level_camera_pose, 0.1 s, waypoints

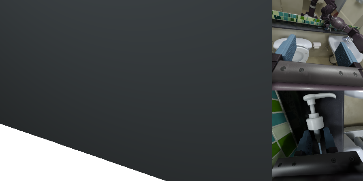R -209 890 867, -31 95 4, 44 10 89, 30. L 397 529 1205, -67 17 -72, -74 -14 66, 94. Camera 911, -3 55 83, 100 5 0
R448722467469595504544510589030 L599632551433517428426486566094

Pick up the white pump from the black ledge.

R448723467469595504544510589000
